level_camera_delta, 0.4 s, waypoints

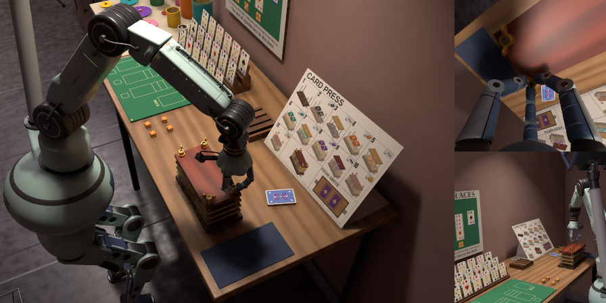R 18 935 798, -1 100 2, 53 -2 85, 10, tips 0 -11 146, 14 6 146, -11 7 146. Base. Camera 1079, 0 71 71, 100 0 0

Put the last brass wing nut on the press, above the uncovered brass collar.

R501501500500515500490t500507497i486497493m511495494 B500500500
